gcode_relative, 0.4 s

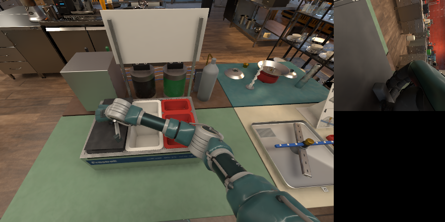R 550 268 222, 60 3 -80, -4 100 1, 11, tips 16 35 124, 21 60 126, 4 61 125, -12 56 121, -28 57 109. Base. Head -2 49. Camera 133 -2 742, 66 -2 -75, -3 -100 0

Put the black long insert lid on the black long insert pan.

G91 G1 X-6.1 Y-1.0 Z-9.1 A-1.5 B0.6 C1.5 S0.0
M100 (thumb) -1.2 -1.2 0.9
